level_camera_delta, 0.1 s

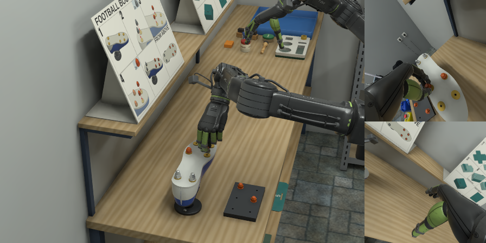R 273 713 1781, 0 100 0, -92 0 39, 96, tips 15 -12 123, 21 106 124, 4 106 125, -13 107 122, -28 104 102. L 73 916 1456, 0 100 0, 42 0 91, 9, tips 15 -35 125, 24 -59 126, 7 -59 125, -10 -42 57, -22 -41 52. Base. Camera 1074, 0 49 87, 100 0 0

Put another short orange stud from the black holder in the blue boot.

R500500500 L500500499500500500491t501491498i499505498m500504498r500500500l501501501 B500500500
